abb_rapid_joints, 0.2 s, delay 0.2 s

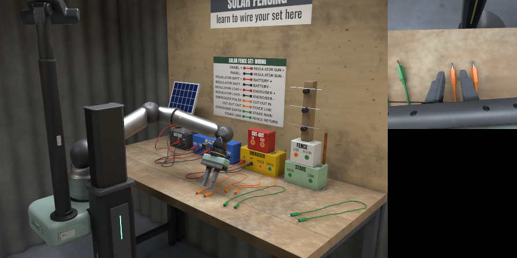R joints 73 74 -78 93 45 86 108, -221 -395 51, -4 49 -87, 100 8 0, 25. Torso joints 485. Base. Camera -1193 587 630, 71 -66 -24, -68 -73 -1
MoveAbsJ [72.6,74.1,-78.0,92.8,45.3,85.6,107.6], vmax, fine, tool0;
g_MoveTo 24.5;
Set_torso [484.9];
Set_base [0.0,0.0,0.0];

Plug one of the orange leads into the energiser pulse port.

MoveAbsJ [72.7,74.3,-77.7,92.7,45.5,85.5,107.9], vmax, fine, tool0;
